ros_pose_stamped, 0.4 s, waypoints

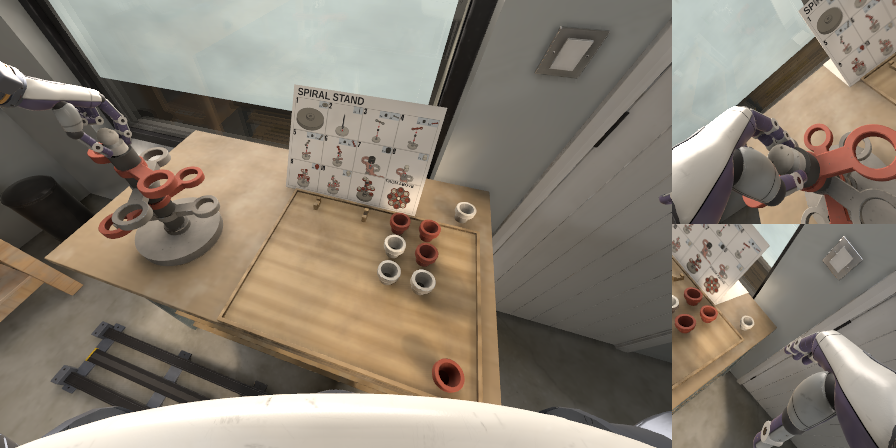R 304 -450 349, 0 0 -100, 100 0 0, 96, tips 15 -12 123, 21 106 124, 4 106 125, -13 107 122, -28 104 102. L 558 438 296, 2 -3 -100, -93 36 -3, 26, tips 23 -25 124, 24 -67 126, 5 -65 126, -11 -43 56, -22 -42 51. Base. Head 0 52. Camera 125 1 594, 62 0 -79, 0 -100 0
right_pose: {position: {x: 0.3041, y: -0.4495, z: 0.3492}, orientation: {x: -0.707, y: -0.707, z: 0.000, w: 0.000}}
right_gripper: {position: 0.0960}
right_thumb: {thumb_x: 0.0149, thumb_y: -0.0120, thumb_z: 0.1231}
right_index: {index_x: 0.0211, index_y: 0.1056, index_z: 0.1242}
right_middle: {middle_x: 0.0039, middle_y: 0.1063, middle_z: 0.1253}
right_ring: {ring_x: -0.0126, ring_y: 0.1067, ring_z: 0.1216}
right_little: {little_x: -0.0281, little_y: 0.1044, little_z: 0.1022}
left_pose: {position: {x: 0.5580, y: 0.4380, z: 0.2959}, orientation: {x: -0.565, y: 0.825, z: -0.017, w: 0.001}}
left_gripper: {position: 0.0257}
left_thumb: {thumb_x: 0.0229, thumb_y: -0.0255, thumb_z: 0.1242}
left_index: {index_x: 0.0239, index_y: -0.0673, index_z: 0.1256}
left_middle: {middle_x: 0.0049, middle_y: -0.0650, middle_z: 0.1258}
left_ring: {ring_x: -0.0106, ring_y: -0.0429, ring_z: 0.0558}
left_little: {little_x: -0.0221, little_y: -0.0416, little_z: 0.0507}
base: {forward: 0.0000, left: 0.0000, turn_left: 0.000}
head: {pan: 0.000, tilt: 0.908}

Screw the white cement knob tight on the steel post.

right_pose: {position: {x: 0.3040, y: -0.4501, z: 0.3489}, orientation: {x: -0.707, y: -0.707, z: 0.000, w: 0.000}}
left_pose: {position: {x: 0.5574, y: 0.4373, z: 0.2956}, orientation: {x: -0.562, y: 0.827, z: -0.017, w: 0.001}}
left_gripper: {position: 0.0585}
left_thumb: {thumb_x: 0.0186, thumb_y: -0.0062, thumb_z: 0.1241}
left_index: {index_x: 0.0233, index_y: -0.0863, index_z: 0.1256}
left_middle: {middle_x: 0.0064, middle_y: -0.0872, middle_z: 0.1249}
left_ring: {ring_x: -0.0106, ring_y: -0.0414, ring_z: 0.0598}
left_little: {little_x: -0.0216, little_y: -0.0401, little_z: 0.0537}
base: {forward: 0.0001, left: 0.0001, turn_left: 0.000}
